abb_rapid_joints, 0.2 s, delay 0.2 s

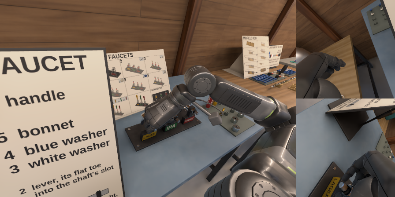R joints 105 101 -75 137 111 -74 -46, 311 -326 96, 29 -23 -93, 23 96 -16, 13, tips 15 27 124, 15 67 125, 7 44 74, -10 40 66, -22 39 59. L joints 112 69 -49 132 97 -110 61, 340 269 237, 0 0 -100, -100 0 0, 96, tips 15 12 123, 21 -106 124, 4 -106 125, -13 -107 122, -28 -104 102. Torso joints 197. Base. Head -45 29. Camera 128 -64 439, 55 -61 -57, -69 -71 10
T_ROB_R: MoveAbsJ [105.5,101.2,-74.5,137.3,110.9,-73.7,-46.2], vmax, fine, tool0;
T_ROB_R: g_MoveTo 13.3;
T_ROB_R: Set_thumb [15.1,27.1,123.9];
T_ROB_R: Set_index [15.1,67.1,125.5];
T_ROB_R: Set_middle [6.7,43.7,73.7];
T_ROB_R: Set_ring [-9.8,40.3,66.1];
T_ROB_R: Set_little [-21.5,39.5,59.2];
T_ROB_L: MoveAbsJ [112.1,68.8,-48.8,131.8,97.0,-109.9,61.4], vmax, fine, tool0;
T_ROB_L: g_MoveTo 96.0;
T_ROB_L: Set_thumb [15.1,12.0,123.1];
T_ROB_L: Set_index [21.1,-105.7,124.2];
T_ROB_L: Set_middle [4.0,-106.2,125.3];
T_ROB_L: Set_ring [-12.5,-106.9,121.5];
T_ROB_L: Set_little [-28.1,-104.4,102.2];
Set_torso [197.4];
Set_base [0.0,0.0,0.0];
Set_head [-44.6,28.9];

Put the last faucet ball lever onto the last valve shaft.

T_ROB_R: MoveAbsJ [108.4,98.0,-67.9,136.7,115.0,-78.9,-37.3], vmax, fine, tool0;
T_ROB_R: g_MoveTo 13.4;
T_ROB_R: Set_thumb [15.2,27.0,123.9];
T_ROB_R: Set_index [14.9,67.6,125.4];
T_ROB_R: Set_middle [6.6,43.8,73.9];
T_ROB_R: Set_ring [-9.9,40.3,66.2];
T_ROB_R: Set_little [-21.4,39.6,58.7];
Set_base [0.1,-0.2,0.0];
Set_head [-44.5,28.9];
